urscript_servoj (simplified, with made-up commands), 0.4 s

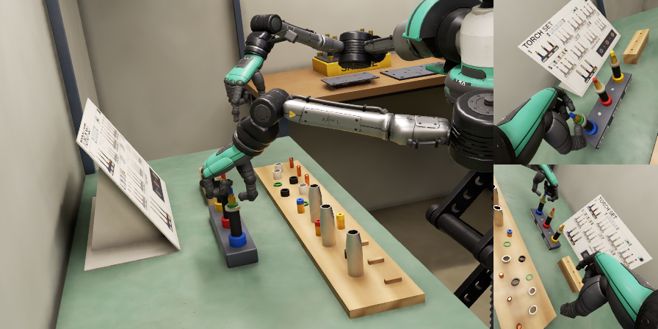R joints 63 66 -39 104 82 -75 -1, 528 -283 174, 0 0 -100, 85 52 0, 52, tips 15 0 125, 15 92 126, 6 43 74, -9 40 66, -21 39 60. L joints 82 33 -68 74 76 -60 7, 650 93 103, -2 -11 -99, -85 53 -4, 16, tips 17 -25 107, 17 -69 108, 6 -43 74, -10 -40 66, -21 -39 59. Torso joints 250. Base. Camera 774 1106 519, -15 -93 -32, -97 20 -12
right: servoj([1.1082, 1.1552, -0.6791, 1.8191, 1.4391, -1.3171, -0.0148])
right: rq_move(116)
right: set_thumb([0.015, 0.000, 0.125])
right: set_index([0.015, 0.092, 0.126])
right: set_middle([0.006, 0.043, 0.074])
right: set_ring([-0.009, 0.040, 0.066])
right: set_little([-0.021, 0.039, 0.060])
left: servoj([1.4250, 0.5733, -1.1860, 1.2899, 1.3182, -1.0419, 0.1200])
left: rq_move(212)
left: set_thumb([0.017, -0.025, 0.107])
left: set_index([0.017, -0.069, 0.108])
left: set_middle([0.006, -0.043, 0.074])
left: set_ring([-0.010, -0.040, 0.066])
left: set_little([-0.021, -0.039, 0.059])
set_torso([0.250])
set_base([0.000, 0.000, 0.0000])

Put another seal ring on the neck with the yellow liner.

right: servoj([0.9792, 1.1451, -0.7273, 1.9297, 1.3786, -1.1847, 0.0037])
right: rq_move(180)
right: set_thumb([0.016, 0.018, 0.107])
right: set_index([0.016, 0.076, 0.108])
right: set_middle([0.006, 0.044, 0.075])
right: set_ring([-0.010, 0.040, 0.066])
right: set_little([-0.022, 0.039, 0.059])
left: servoj([1.4986, 0.6902, -1.1533, 1.4150, 1.3742, -1.1538, 0.1481])
left: set_thumb([0.017, -0.024, 0.107])
left: set_middle([0.006, -0.044, 0.073])
left: set_ring([-0.010, -0.041, 0.066])
